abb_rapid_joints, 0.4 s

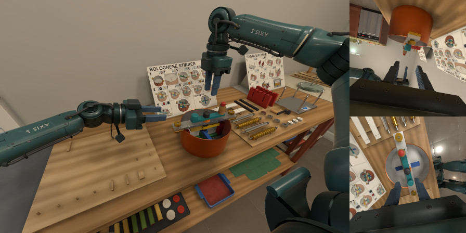R joints 122 55 -106 85 -73 102 126, 479 -348 264, -1 0 -100, -99 11 1, 37. L joints 83 20 -90 85 -33 28 -67, 489 -148 206, -1 -97 -25, 100 -1 1, 44. Torso joints 334. Base. Head -24 36. Camera 109 -36 478, 74 -33 -59, -41 -91 0
T_ROB_R: MoveAbsJ [121.8,55.4,-106.2,85.4,-73.0,102.1,125.6], vmax, fine, tool0;
T_ROB_R: g_MoveTo 37.4;
T_ROB_L: MoveAbsJ [83.0,20.0,-89.6,84.9,-33.4,27.9,-67.2], vmax, fine, tool0;
T_ROB_L: g_MoveTo 44.4;
Set_torso [334.4];
Set_base [0.0,0.0,0.0];
Set_head [-24.0,36.1];

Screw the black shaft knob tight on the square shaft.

Stop;
